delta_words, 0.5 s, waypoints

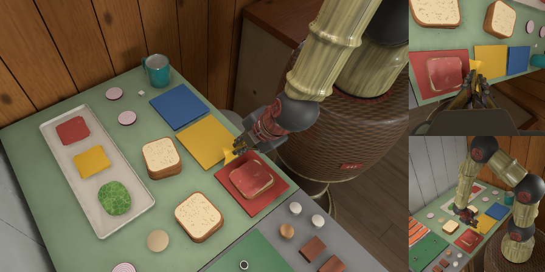R 94 649 447, -26 91 33, -54 -42 73, 3. Base. Camera 759, 0 80 59, 100 0 0

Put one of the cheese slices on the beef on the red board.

R right 28 down 25 near 36 tipaway 0 close 3 B500500500
